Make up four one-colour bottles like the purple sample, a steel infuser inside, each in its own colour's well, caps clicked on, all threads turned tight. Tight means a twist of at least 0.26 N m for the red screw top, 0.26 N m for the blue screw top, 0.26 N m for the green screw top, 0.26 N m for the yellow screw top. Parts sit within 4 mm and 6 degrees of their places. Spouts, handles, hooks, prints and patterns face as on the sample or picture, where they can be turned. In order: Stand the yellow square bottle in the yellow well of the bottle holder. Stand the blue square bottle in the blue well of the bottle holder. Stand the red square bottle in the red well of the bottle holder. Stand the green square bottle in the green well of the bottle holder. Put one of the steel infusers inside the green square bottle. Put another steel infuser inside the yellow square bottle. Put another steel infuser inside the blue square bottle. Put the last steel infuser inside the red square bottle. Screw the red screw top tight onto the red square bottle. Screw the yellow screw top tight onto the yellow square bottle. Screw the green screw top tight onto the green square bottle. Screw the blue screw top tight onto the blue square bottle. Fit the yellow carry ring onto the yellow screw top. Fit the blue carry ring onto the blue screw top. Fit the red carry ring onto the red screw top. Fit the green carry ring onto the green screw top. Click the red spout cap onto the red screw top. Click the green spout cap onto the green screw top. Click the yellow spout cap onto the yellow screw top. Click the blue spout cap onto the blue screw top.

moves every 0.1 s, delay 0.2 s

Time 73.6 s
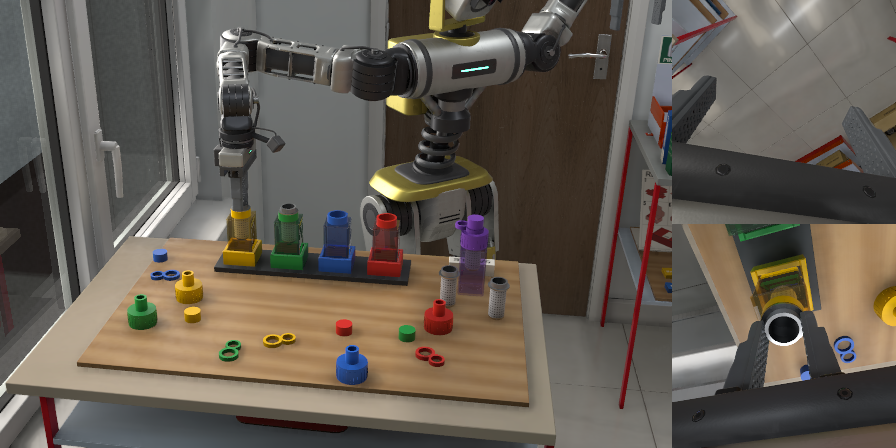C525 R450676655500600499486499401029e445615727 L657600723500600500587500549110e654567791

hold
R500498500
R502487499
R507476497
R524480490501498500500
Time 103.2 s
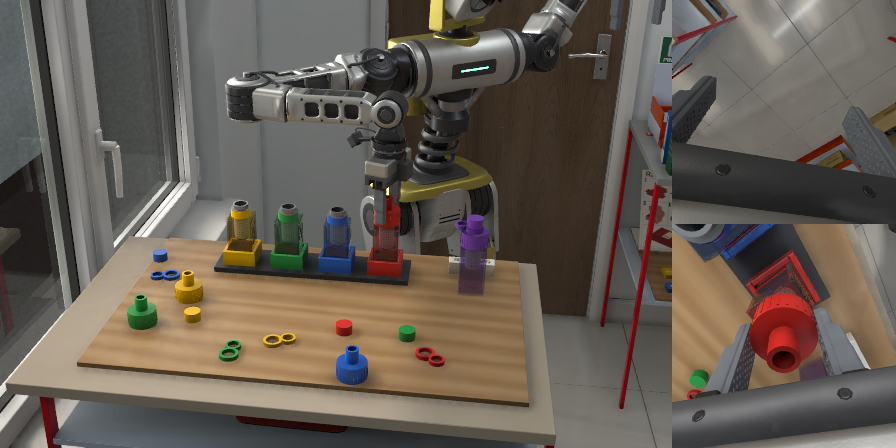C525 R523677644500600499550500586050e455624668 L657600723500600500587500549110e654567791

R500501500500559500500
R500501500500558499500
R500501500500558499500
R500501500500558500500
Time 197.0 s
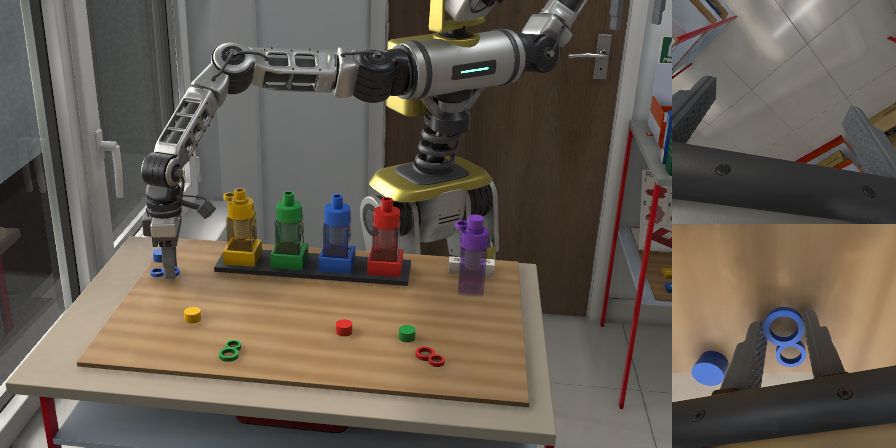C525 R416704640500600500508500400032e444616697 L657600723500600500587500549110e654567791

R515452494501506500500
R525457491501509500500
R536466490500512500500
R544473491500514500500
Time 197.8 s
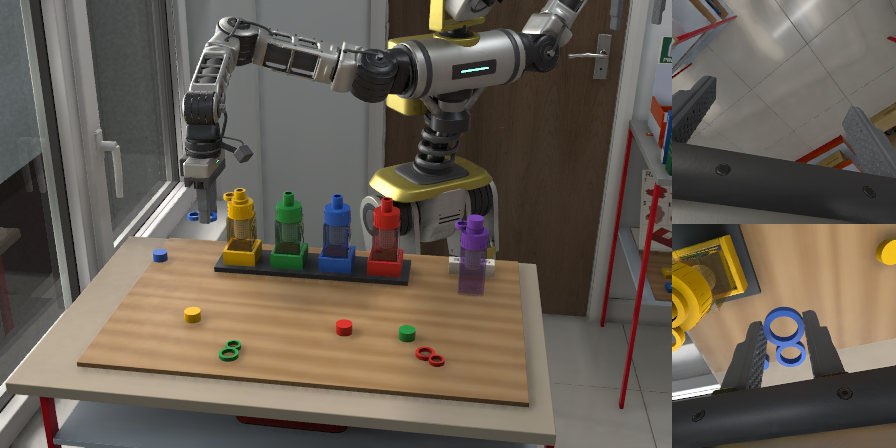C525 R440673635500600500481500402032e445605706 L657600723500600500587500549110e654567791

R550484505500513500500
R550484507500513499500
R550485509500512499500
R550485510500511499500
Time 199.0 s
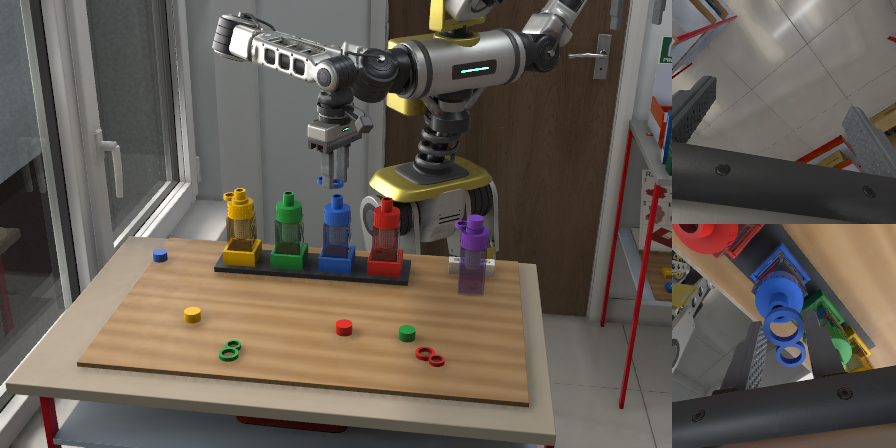C525 R498662647500600500439500421032e447601698 L657600723500600500587500549110e654567791

hold
hold
hold
R500503500
R500506500
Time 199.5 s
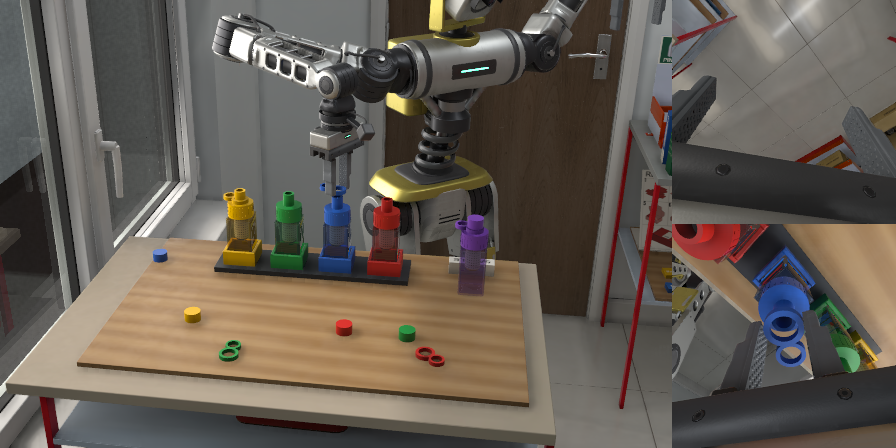C525 R499664648500600500439500421032e447601697 L657600723500600500587500549110e654567791

R500507500
R500506500
hold
R500501500
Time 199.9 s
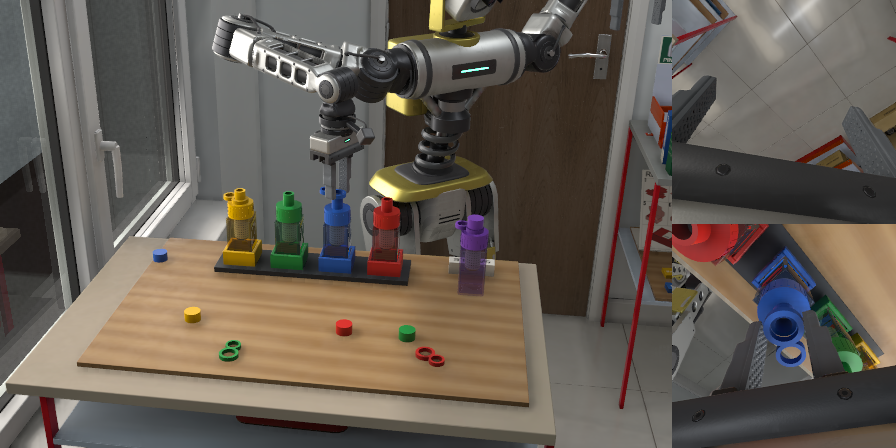C525 R499666648500600500439500421032e447601697 L657600723500600500587500549110e654567791

hold
hold
R500507500
R500513500
R500513500
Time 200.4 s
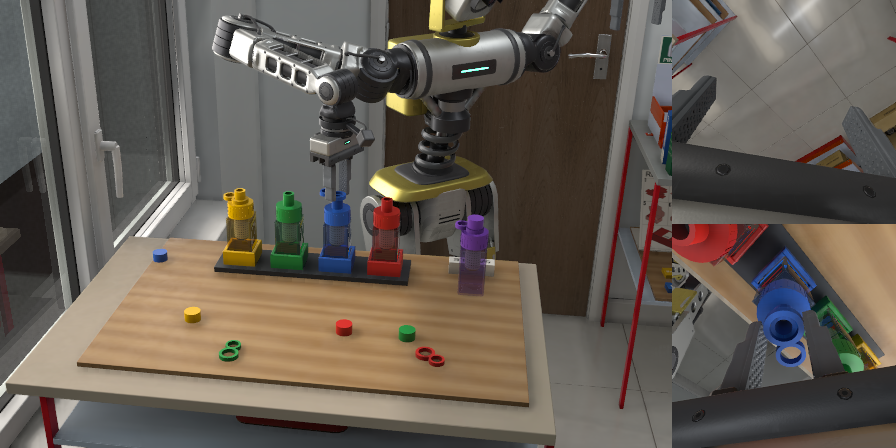C525 R499668648500600500439500421032e447601697 L657600723500600500587500549110e654567791

R500509500
R500505500
hold
hold
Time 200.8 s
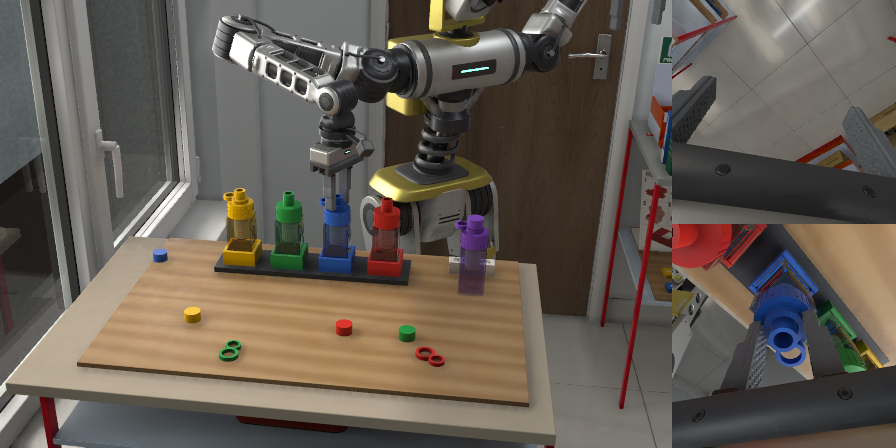C525 R499673648500600500439500421032e447602696 L657600723500600500587500549110e654567791

hold
R500500500500500500511
hold
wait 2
R500493500
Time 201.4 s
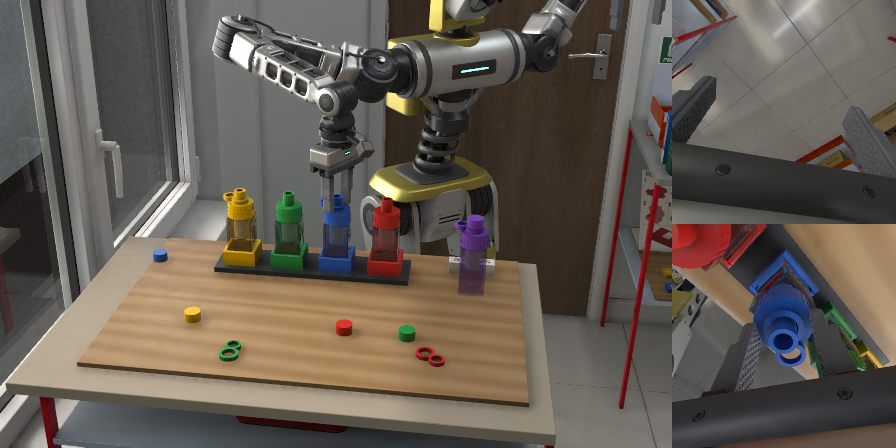C525 R499673648500600500439500421043e447602695 L657600723500600500587500549110e654567791

R500480500
R504475492500501500500
R511480478500502499500
R516492465499503499506
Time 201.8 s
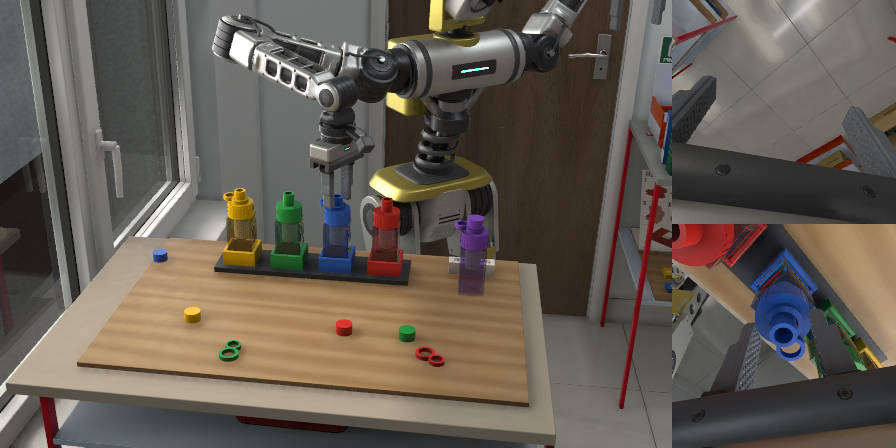C525 R499669648500600500439500421043e447601696 L657600723500600500587500549110e654567791

R519506457499504499500
R521515454499504499500
R522518453498504498500
R522518453498504498500
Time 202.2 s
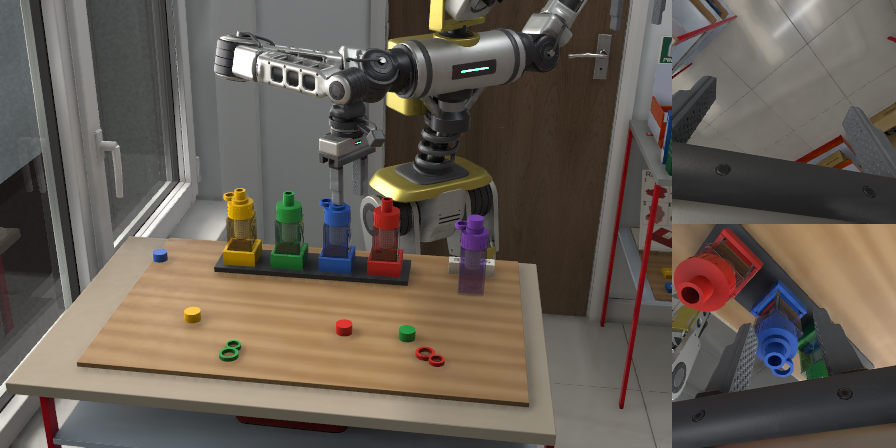C525 R505665634502600499436500424049e449610681 L657600723500600500587500549110e654567791

R522518454498503499500
R522518453498503499500e532536465
R522518453497504499500e534528469
R522517453497504499500
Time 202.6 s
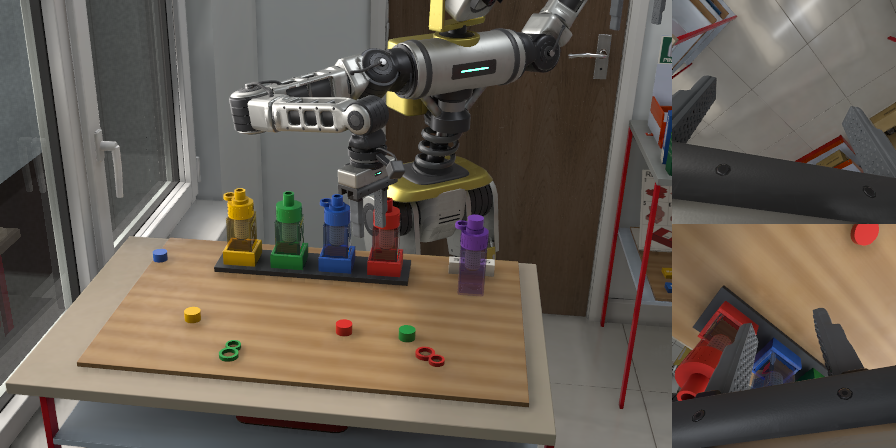C525 R514671617504600498432501427049e459631663 L657600723500600500587500549110e654567791

R522517453497503499500
R522517452497503499500
R522517452497504499500
R521518453497504499500
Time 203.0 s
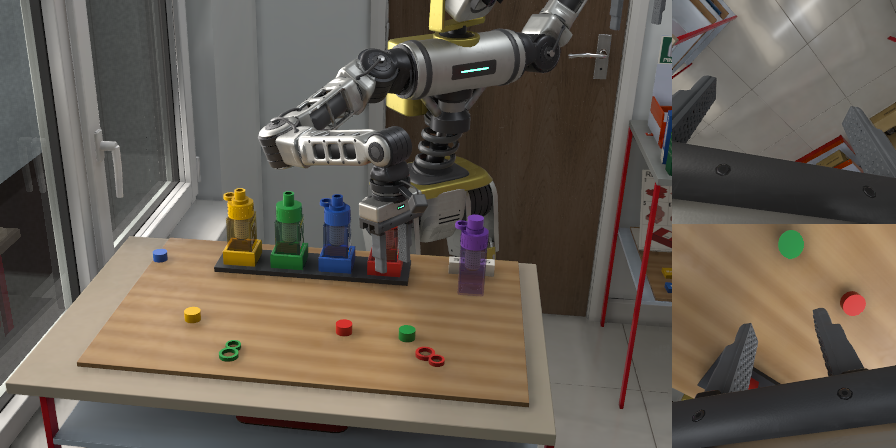C525 R525680595506600495427501431049e476642650 L657600723500600500587500549110e654567791

R520520455497503499500
R515522464497502500500
R508523478498501500500
R503518490498501500500
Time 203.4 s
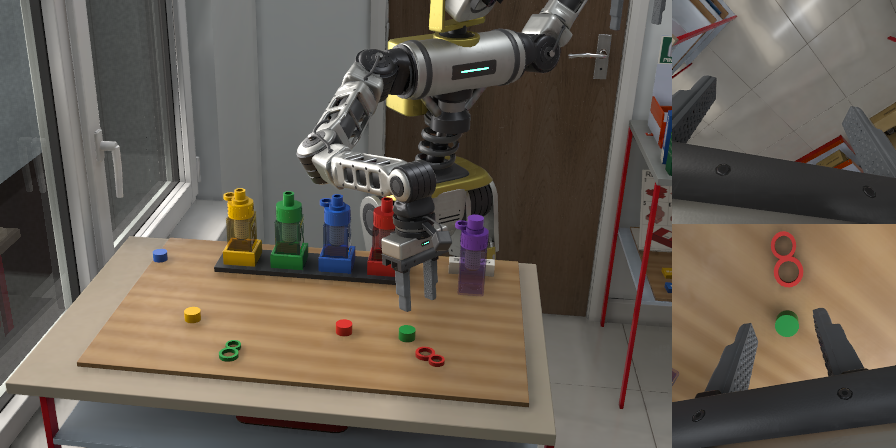C525 R535688576508599493424501435049e495645641 L657600723500600500587500549110e654567791

R500508496
hold
hold
hold
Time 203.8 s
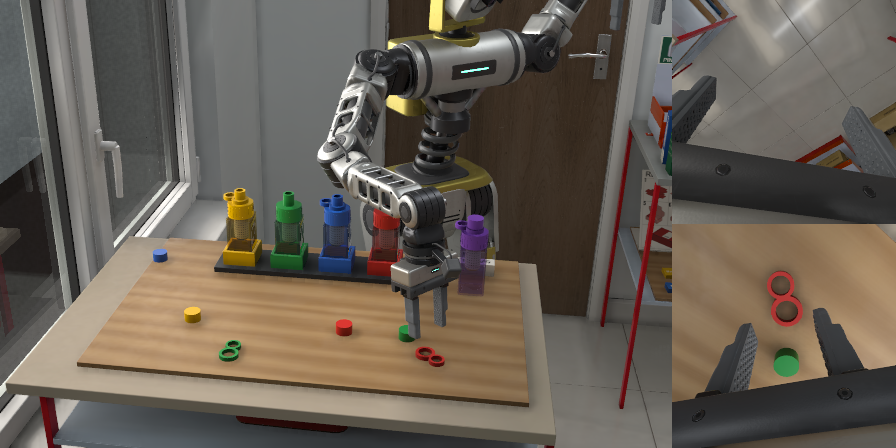C525 R538696570508599491423500437049e502646640 L657600723500600500587500549110e654567791

hold
R499507500
R499515500
R500521500
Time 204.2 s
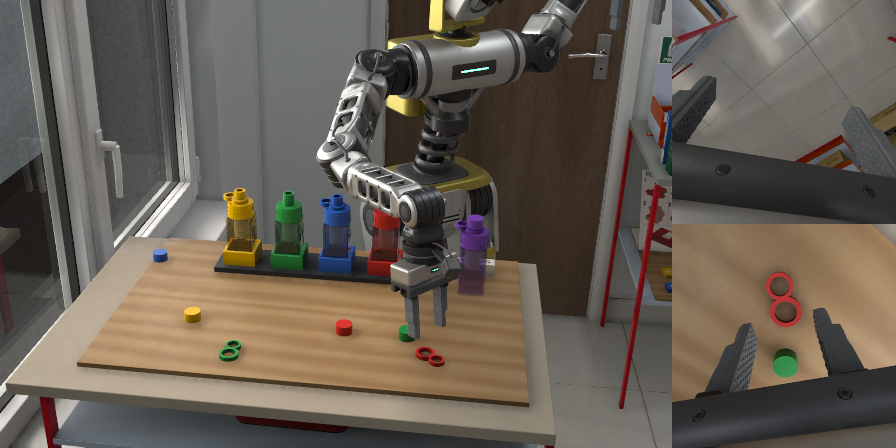C525 R537696570508599491423500437049e502645640 L657600723500600500587500549110e654567791

R501523500
R500520500
R500514500
R500508500
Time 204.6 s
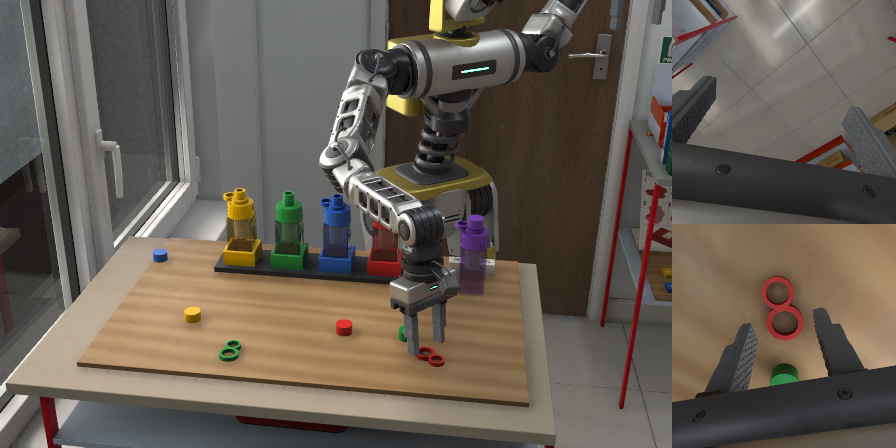C525 R537705570508599491423500437049e503648641 L657600723500600500587500549110e654567791

hold
hold
R500499500500500500479
hold
